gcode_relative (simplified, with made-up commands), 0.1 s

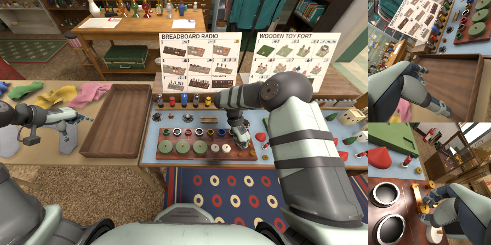R 447 -248 814, 0 0 -100, -82 -57 0, 20, tips 9 23 104, 21 56 106, 5 56 106, -8 36 47. L 402 387 975, 0 0 -100, -86 50 0, 61, tips 12 11 103, 13 -89 104, 5 -36 62, -9 -34 55. Base. Camera 126 2 1396, 59 1 -80, 2 -100 0

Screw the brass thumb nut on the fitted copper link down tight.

T1 G91 G1 X-5.5 Y-11.1 Z7.1 A0.0 B0.0 C-0.9 S26.4
T1 M100 (thumb) 0.7 -3.1 0.1
T1 M100 (index) -0.6 2.6 -0.6
T1 M100 (middle) -0.2 3.0 -0.4
T2 G91 G1 X0.2 Y0.3 Z-0.2 A0.0 B0.0 C0.0 S61.3
